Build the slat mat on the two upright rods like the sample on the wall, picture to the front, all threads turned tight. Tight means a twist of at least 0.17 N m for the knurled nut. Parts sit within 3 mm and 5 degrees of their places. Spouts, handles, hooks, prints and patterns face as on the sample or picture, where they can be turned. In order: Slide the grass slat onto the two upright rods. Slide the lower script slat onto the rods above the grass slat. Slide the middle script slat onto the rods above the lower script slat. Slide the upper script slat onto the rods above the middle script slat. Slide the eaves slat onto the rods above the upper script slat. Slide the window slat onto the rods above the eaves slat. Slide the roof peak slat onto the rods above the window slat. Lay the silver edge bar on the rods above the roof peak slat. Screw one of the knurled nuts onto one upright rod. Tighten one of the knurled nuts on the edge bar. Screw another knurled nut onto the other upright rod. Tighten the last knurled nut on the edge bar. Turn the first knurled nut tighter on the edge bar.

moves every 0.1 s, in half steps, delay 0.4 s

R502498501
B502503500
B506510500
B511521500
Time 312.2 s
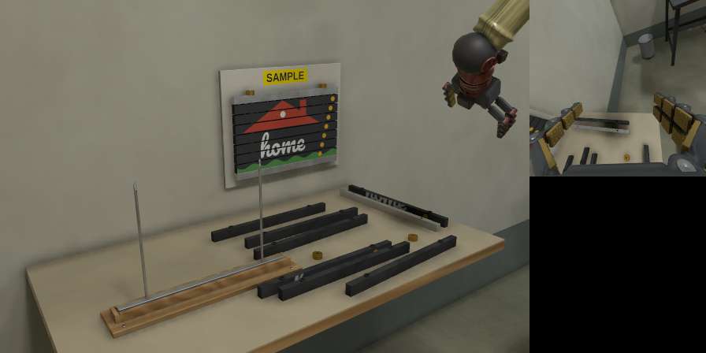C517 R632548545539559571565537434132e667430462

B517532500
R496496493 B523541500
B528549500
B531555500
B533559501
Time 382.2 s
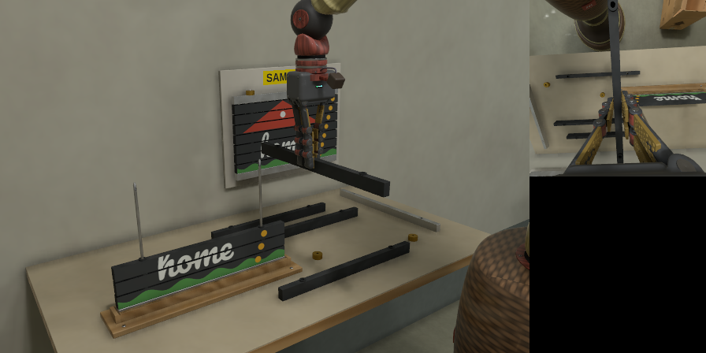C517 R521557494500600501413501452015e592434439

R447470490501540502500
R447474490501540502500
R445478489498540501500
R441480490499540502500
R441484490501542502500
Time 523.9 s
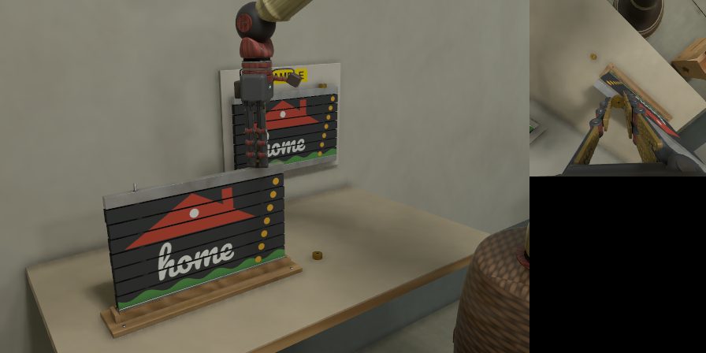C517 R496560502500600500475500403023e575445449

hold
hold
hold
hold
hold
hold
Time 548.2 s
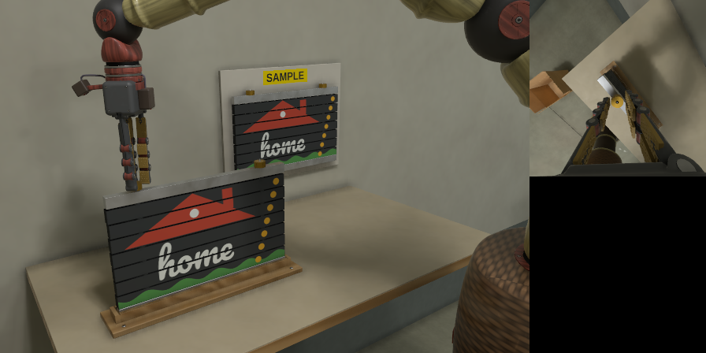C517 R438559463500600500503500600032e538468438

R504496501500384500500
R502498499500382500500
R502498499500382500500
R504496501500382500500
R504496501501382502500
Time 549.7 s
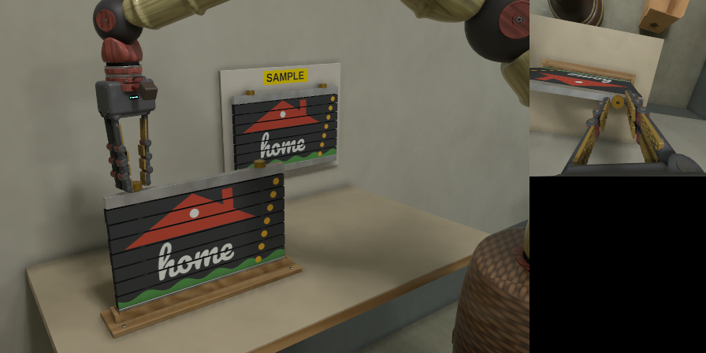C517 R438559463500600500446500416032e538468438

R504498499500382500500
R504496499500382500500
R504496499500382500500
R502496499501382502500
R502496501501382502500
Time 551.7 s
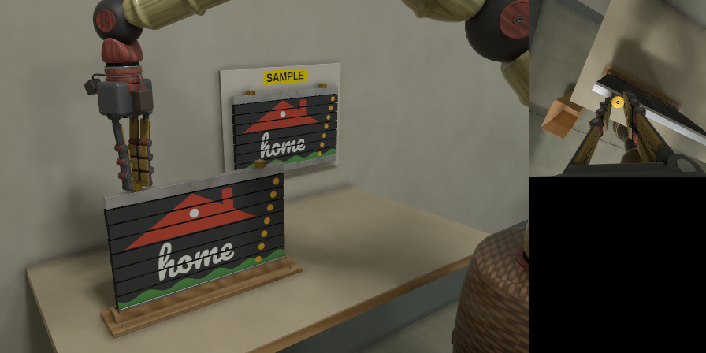C517 R438559463500600500544500590023e538468438

R504496501500508500500
R504496501500546500500
R504496501500590500500
R504496501500614500500
R504496501500618500500
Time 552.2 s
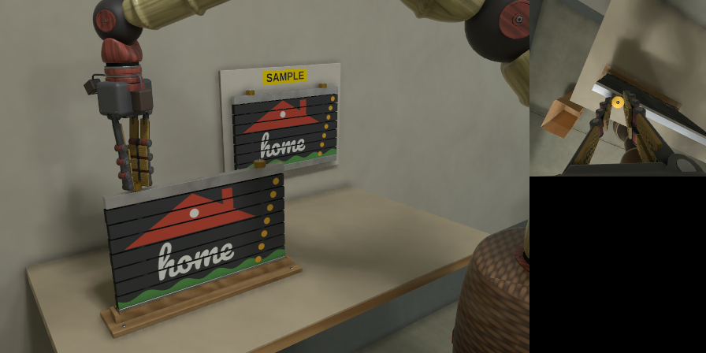C517 R438559463500600500546500589023e539468438

R504496501500620500500
R505496503500620500500
R505496503498620501500
R505496503498620501500
R504496501500620500500
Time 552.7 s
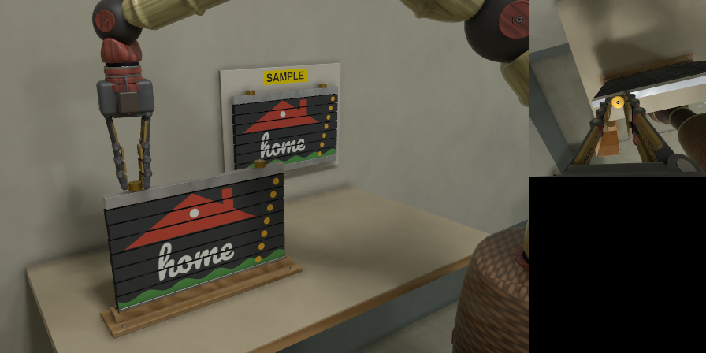C517 R438559463500600500598500518023e538468438

R506496500500618500500
R506496500500618500500
R504496501500620500500
R504496501500620500500
R504496501500620500500
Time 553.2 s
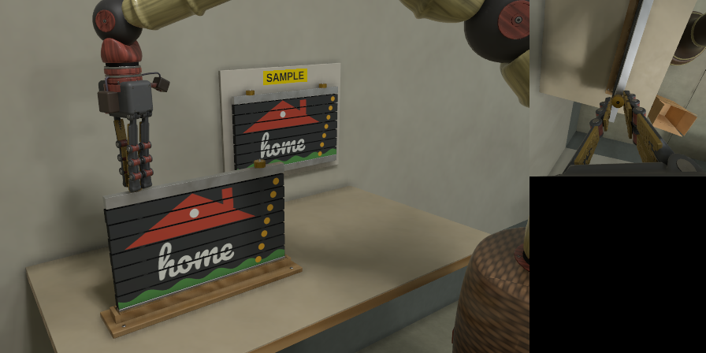C517 R438559463500600500565500424023e539468438

R504496501498618501500
R504496501498618501500
R504496501498618501500
R504496499498618501500
R504496499498618501500
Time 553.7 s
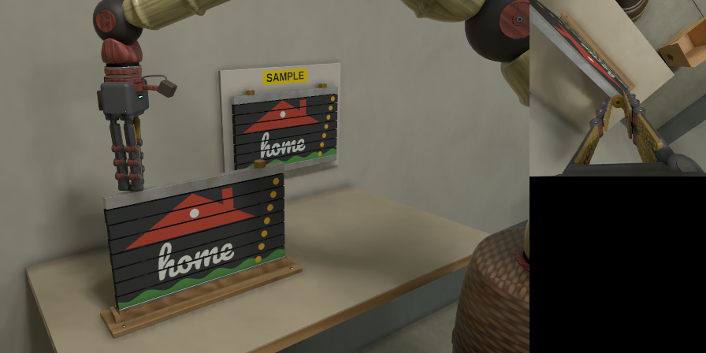C517 R438559463500600500466500406023e539468438

R504496499498618501500
R504496501498618501500
R504496501498618501500
R504496501500618500500
R504496501500618500500
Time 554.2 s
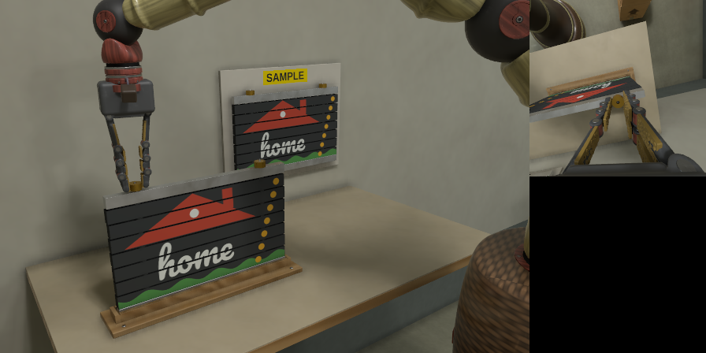C517 R438559463500600500402500482023e538468438

R504496499500618500500
R504496501500618500510
R502496501500618500509
R502496501500610500500
R504494501500572500500
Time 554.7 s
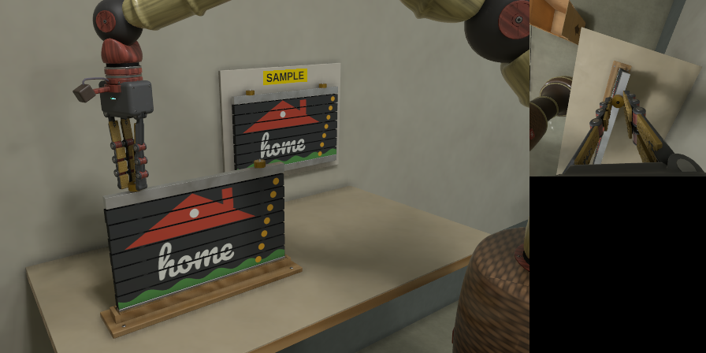C517 R438559463500600500435500576023e538468438

R504494501501530502500
hold
hold
R504498499
hold
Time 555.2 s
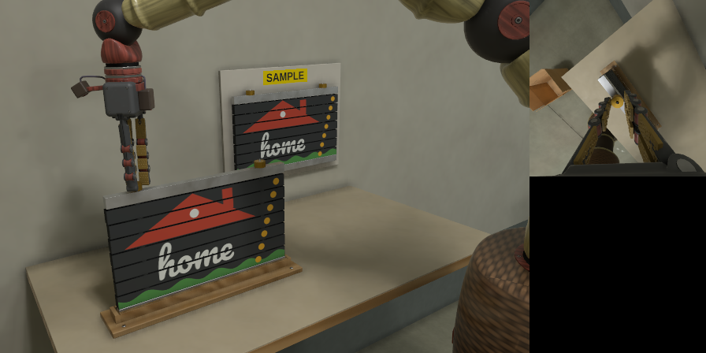C517 R438559463500600500503500600032e539468438

hold
hold
R504496499500454500500
R504496499500406500500
R502496501500384500500
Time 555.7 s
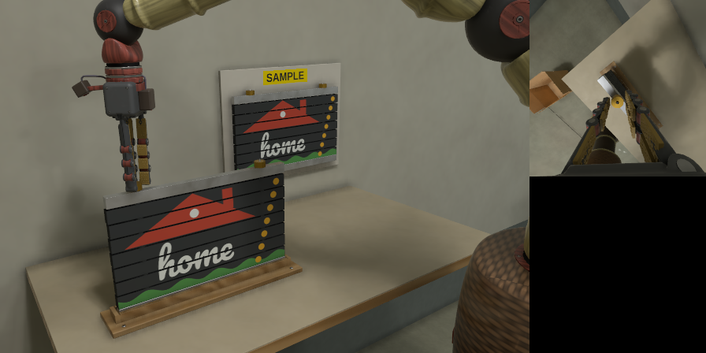C517 R438559463500600500503500600032e539468438

R502496501500382500500
R504496501500382500500
R504496499500382500500
R504494501501382502500
R504496501501382502500
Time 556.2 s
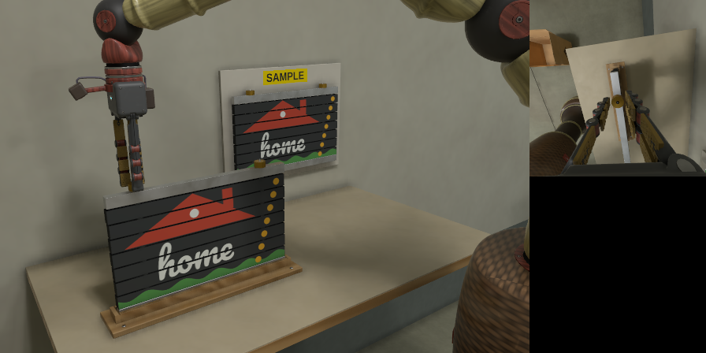C517 R438559463500600500436500577032e538468438

R504496501502382499500
R504498499502382499500
R502496499500382500500
R504496501500382500500
R504496501500382500500
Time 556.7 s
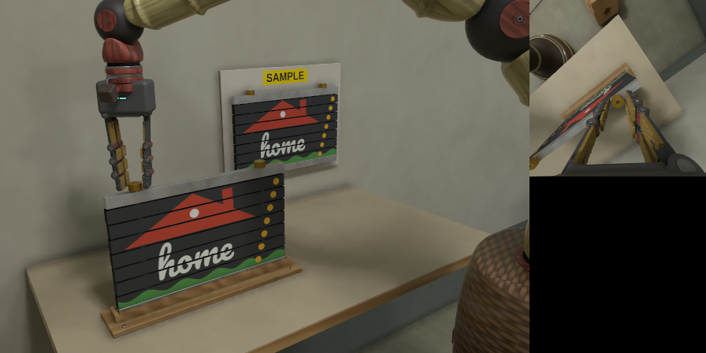C517 R438559463500600500401500483032e539468438

R504496501500382500500
R502496499500382500500
R502496501501382502500
R504496501501382502500
R504494501502382501500
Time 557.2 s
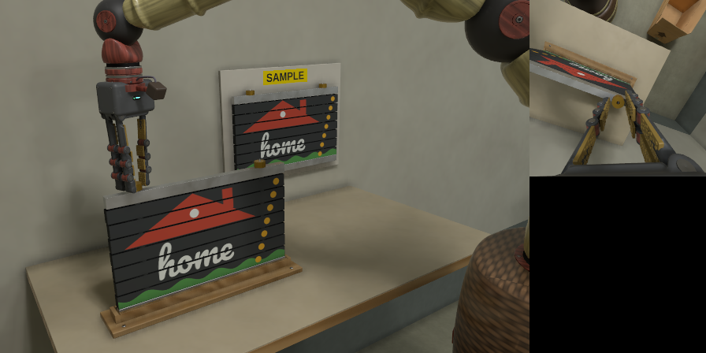C517 R438559463500600500456500410032e539468438

R504496499502382499500
R504496499502382499500
R504498501500382500500
R502496501500382500500
R504496501500382500500
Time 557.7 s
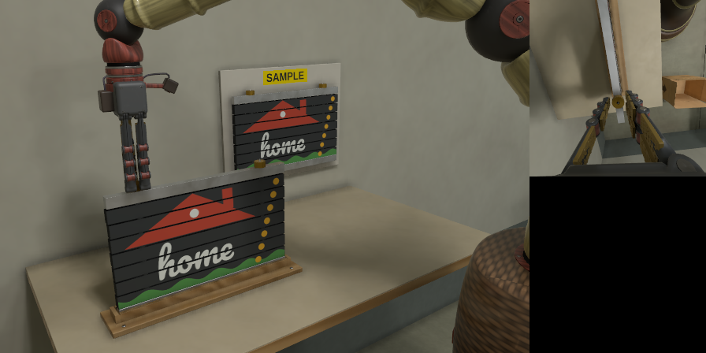C517 R438559463500600500564500423032e539468438

R504496499500382500500
R504496499501382502500
R502496499501382502468
R504494501500382500500
R504496501500390500500
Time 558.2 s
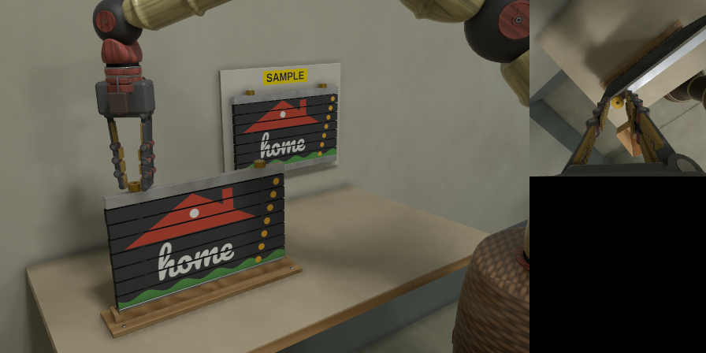C517 R438559463500600500599500517032e538468438

R502496501500428500500
hold
hold
R506496500501500502500
hold
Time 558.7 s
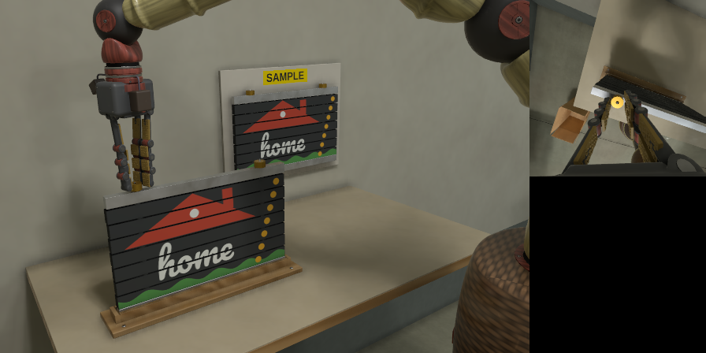C517 R437559463500600500546500589024e538468438

hold
hold
R505496503500548500500
R504496501500594500500
R504496501500618500500
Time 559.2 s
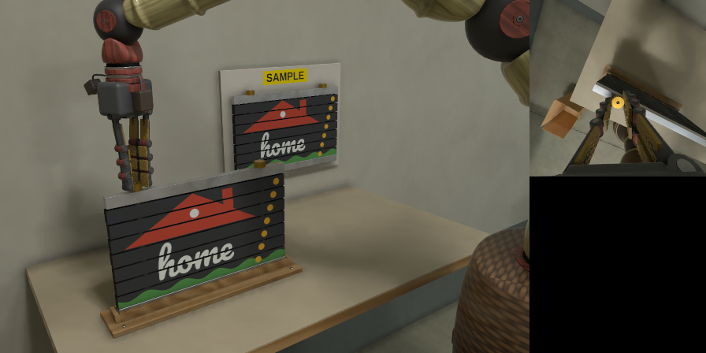C517 R438559463499600500544500590023e539468438

R504496501500618500500
R504496501498618501500
R504496501498618501500
R504496501498618501500
R504496501498618501500
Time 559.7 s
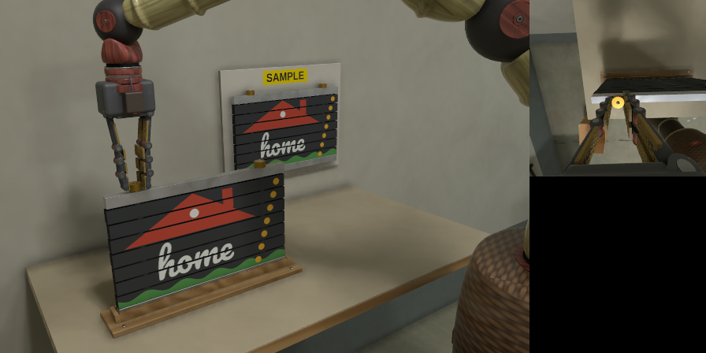C517 R438559463500600500593500538023e539468438

R504496501498618501500
R504496501500618500500
R504494501500620500500
R504494501498620501500
R504494501498618501500
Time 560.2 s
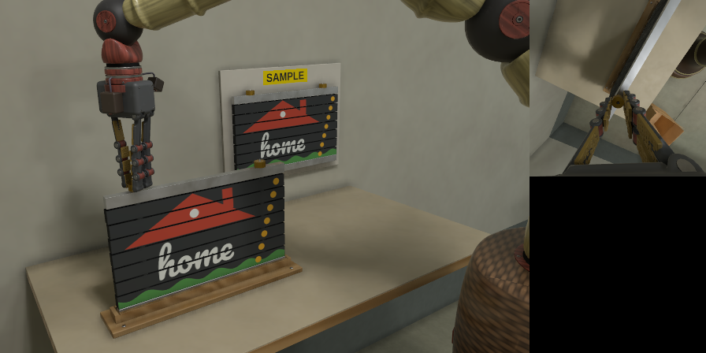C517 R438559463500600500579500439023e539468438

R504494499498618501500
R504494499498618501500
R504494499498618501500
R504494501498618501500
R504494501498618501500
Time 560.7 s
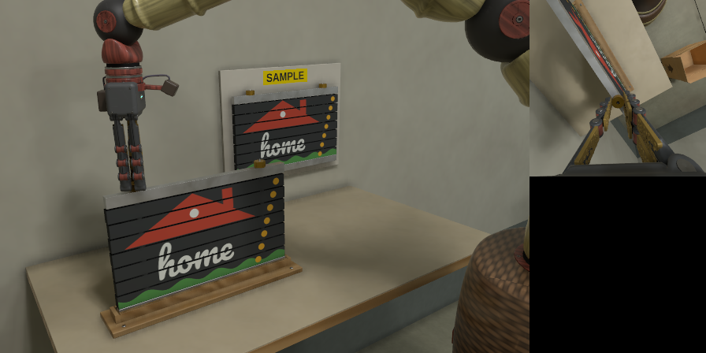C517 R438559463500600500487500401023e539468438

R504494501498618501500
R504494501498618501500
R504494501501618502500
R504494501501618502500
R504494501501618502500
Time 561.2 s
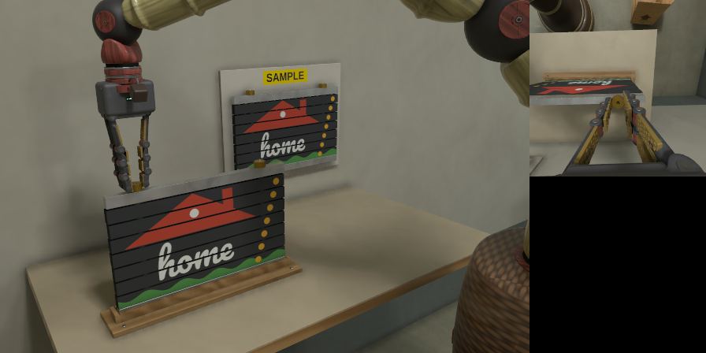C517 R438559463500600500408500462023e538468438

R502494501500618500500
R502494501500618500500
R504494501500618500510
R504494501501618502509
R504494501501612502500
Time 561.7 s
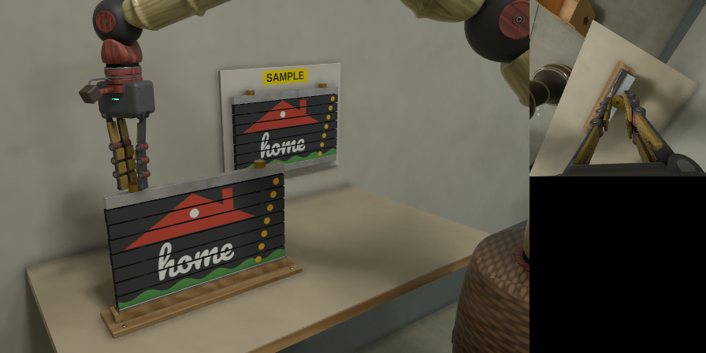C517 R438559463500600500420500560023e538468438

R504494501500572500500
R504498499500530500500
hold
hold
hold
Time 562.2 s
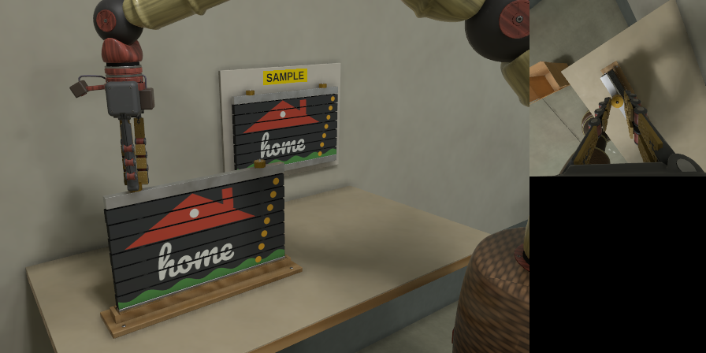C517 R438559463500600500501500600032e539468438

hold
hold
R504496501500452500500
R504496501500406500500
R504496501500384500500
R504496501500384500500
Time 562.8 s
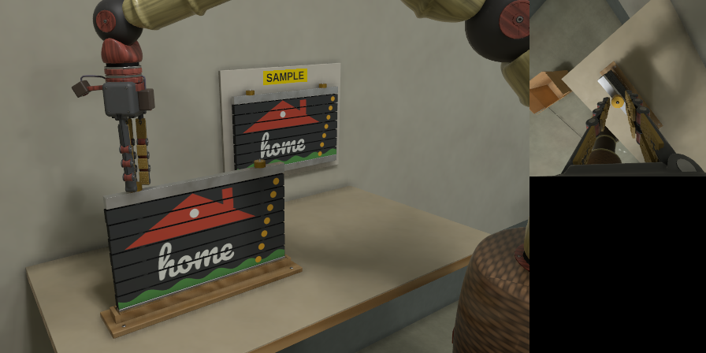C517 R438559463500600500503500600032e539468438

R504496501500382500500
R504496499500382500500
R502496499500382500500
R502496499500382500500
R504496501501382502500
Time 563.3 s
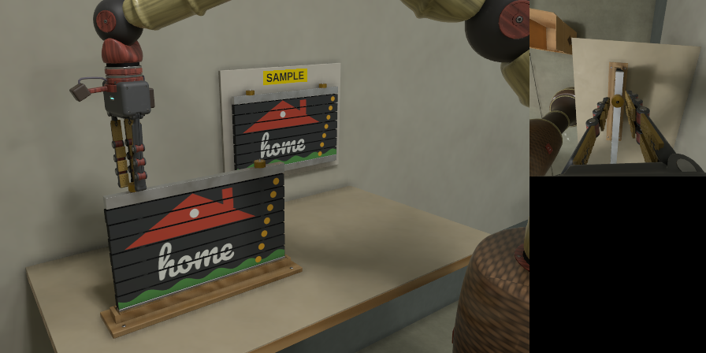C517 R438559463500600500421500562032e539468438

R504496501501382502500
R504494501500382500500
R504496501502382499500
R502498501502382499500
R504496499500382500500
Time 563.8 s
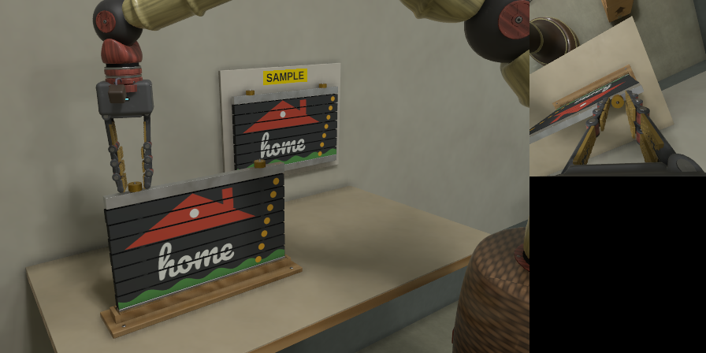C517 R438559463499600500407499463032e539468438

R504496499500382500500
R504494501501382502500
R504496501501382502500
R504496501500382500500
R504498499502382499500
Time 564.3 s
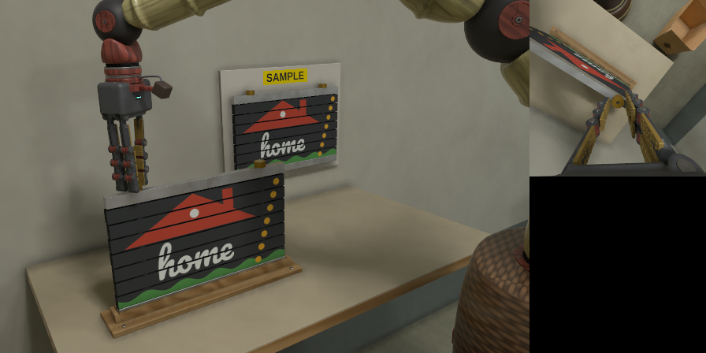C517 R438559463500600500485500401032e538468438

R502496499502382499500
R502496499500382500500
R504496501500382500500
R504496501501382502500
R504494501501382502500
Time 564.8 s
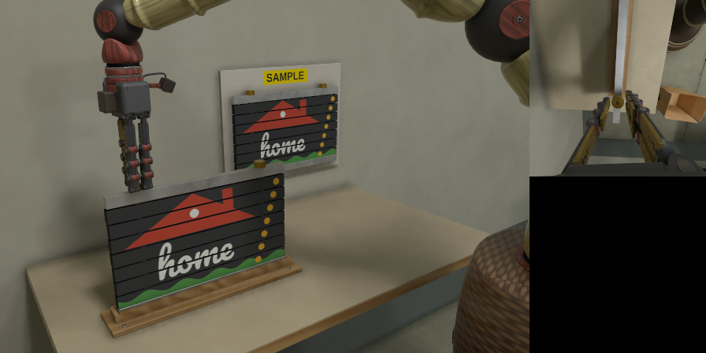C517 R438559463500600500578500438032e538468438

R504494501500382500500
R504498501500382500468
R502498499500382500500
R502496499501390502500
R504494499501428502500
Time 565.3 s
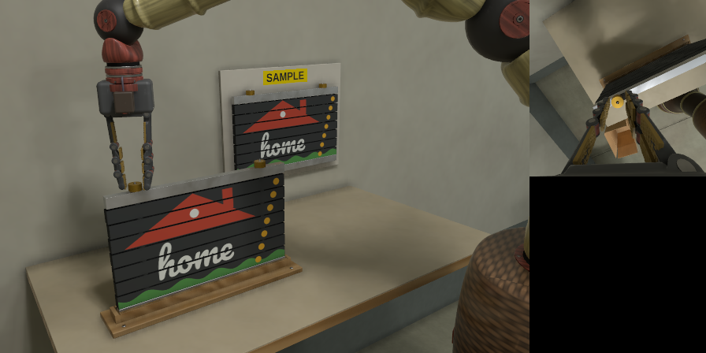C517 R438559463500600500593500536032e539468438

R504494501500470500500
R504496501
hold
hold
hold
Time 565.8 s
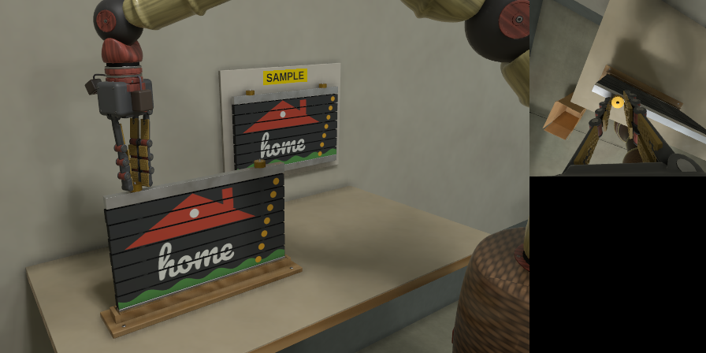C517 R438559463500600500544500590024e538468438

R504496501500546500500
R504496501500594500500
R504496501500616500500
R504496501500618500500
R504496501500618500500
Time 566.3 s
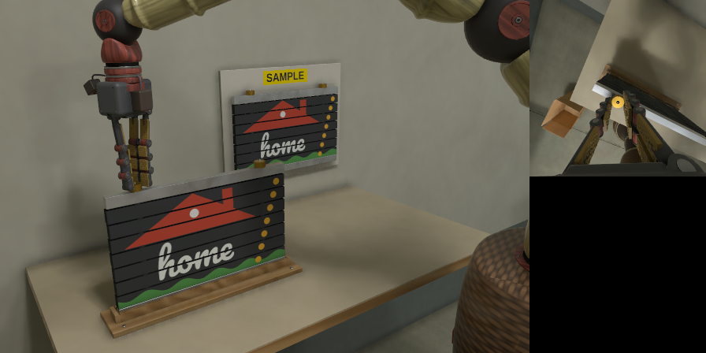C517 R438559463500600499553500585023e538468438

R504496501500618500500
R504496501500618500500
R504496501500618500500
R504496501500618500500
R504496501498618501500
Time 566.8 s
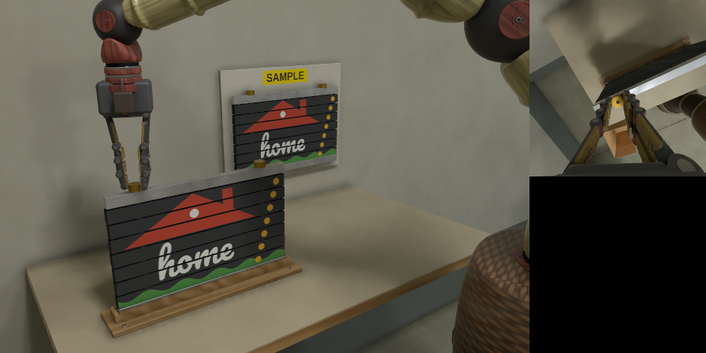C517 R438559463500600500600500497023e538468438

R504496501498618501500
R504496501500618500500
R504496501500618500500
R504496501500618500500
R504496501498618501500
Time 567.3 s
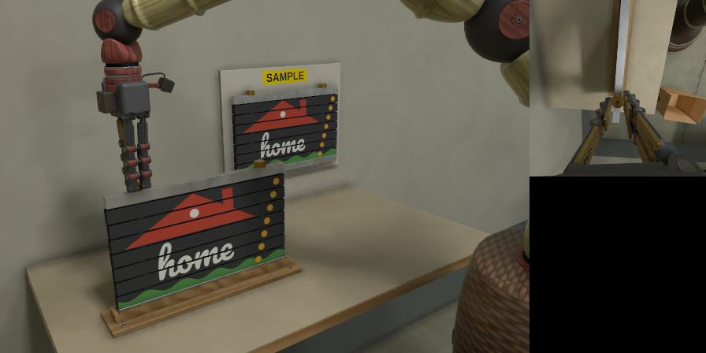C517 R438559463500600500548500412023e538468438

R504496501498620501500
R504496501500620500500
R504496499500618500500
R504496499498618501500
R504494501498618501500
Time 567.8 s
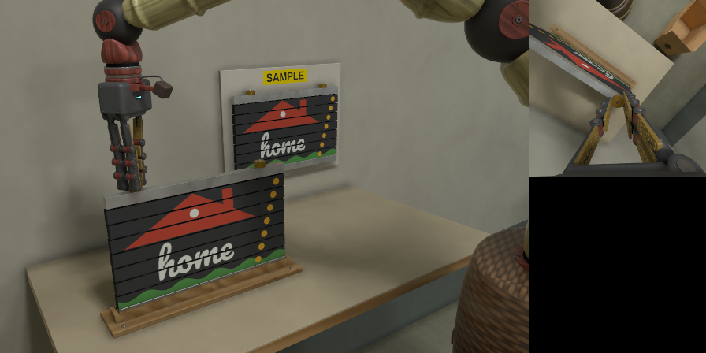C517 R438559463500600500448500415023e538468438

R504494501500618500500
R504494501500618500500
R504494501501618502500
R504494501500618500500
R504494501500618500500
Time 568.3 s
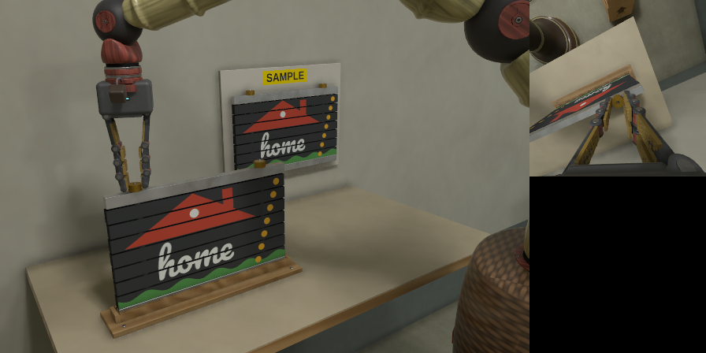C517 R438559463500600500400500503023e538468438

R504494501500618500510
R504494501500618500509
R504494501501610502500
R504494501501572502500
R504496501500530500500
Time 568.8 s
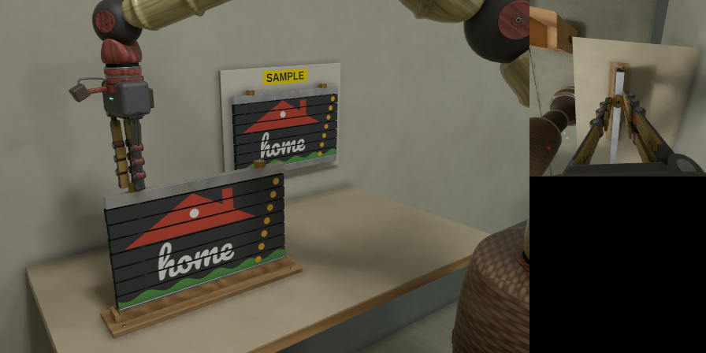C517 R438559463500600500452500588023e538468438

hold
hold
hold
R504494499
hold
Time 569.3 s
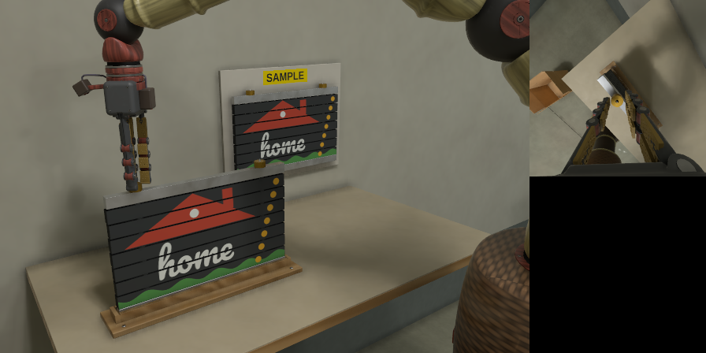C517 R438559463500600500503500600032e538468438

hold
hold
R504496501500454500500
R504496501500408500500
R504496499500384500500
R504498499500382500500
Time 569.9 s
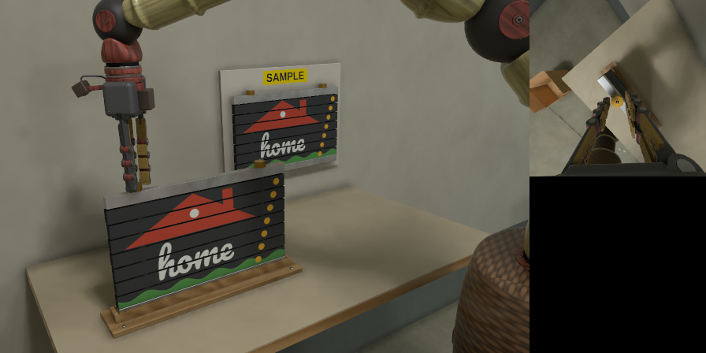C517 R438559463500600500503500600032e538468438

R504498499501382502500
R504498501500382500500
R504496501500382500500
R502496501500382500500
R502496501500382500500
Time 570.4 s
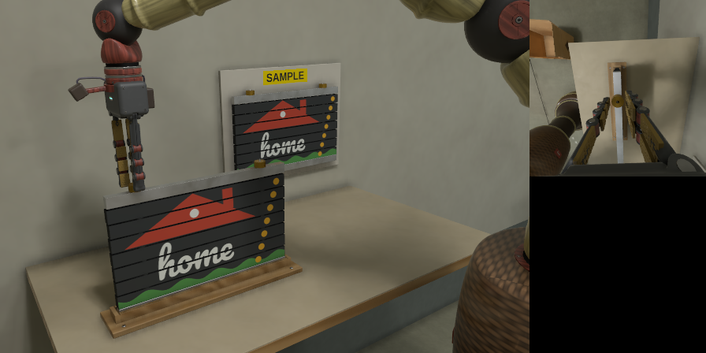C517 R438559463500600500428500570032e538468438

R504496501500382500500
R504498501500382500500
R504496499501382502500
R504496499501382502500
R504496499500382500500
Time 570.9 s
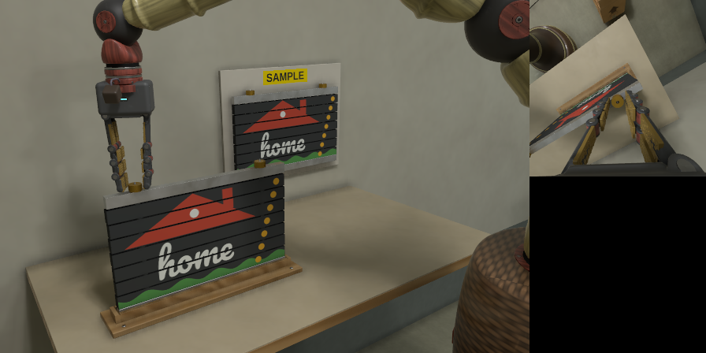C517 R438559463500600500401500483032e538468438

R504498501502382499500
R502498501502382499500
R502496501500382500500
R504496501500382500500
R504498501501382502500
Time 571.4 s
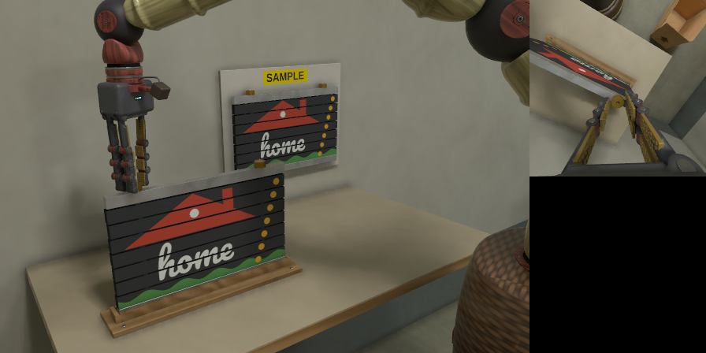C517 R438559463500600500475500403032e538468438

R504496499501382502500
R504496499500382500500
R504496499502382499500
R502498501502382499500
R502496501501382502500
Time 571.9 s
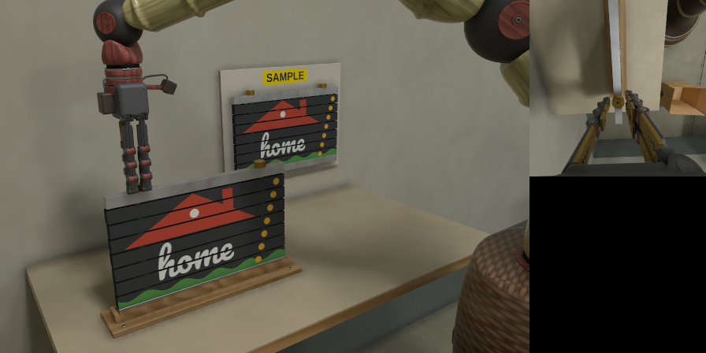C517 R438560463500600500571500430032e539468438

R504496501500382500500
R504496501500382500468
R504498499500382500500
R504498499501388502500
R504496499501428502500
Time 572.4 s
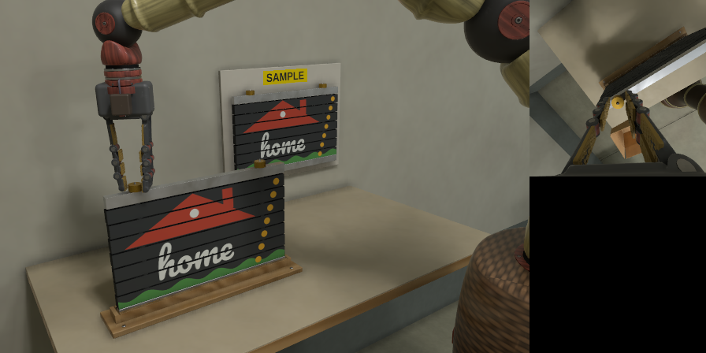C517 R438560463500600500596500526032e538468438

R504494501500472500500
hold
R504496501500500500500
hold
hold
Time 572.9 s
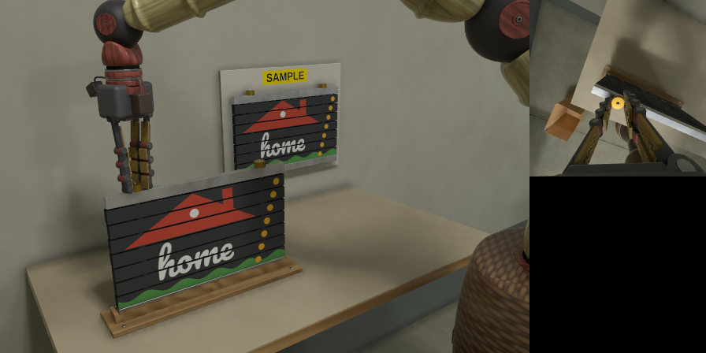C517 R438560463500600500545500589024e538468438

R504494501500546500500
R504494501500592500500
R504492501500614500500
R504492501500616500500
R504492501498616501500
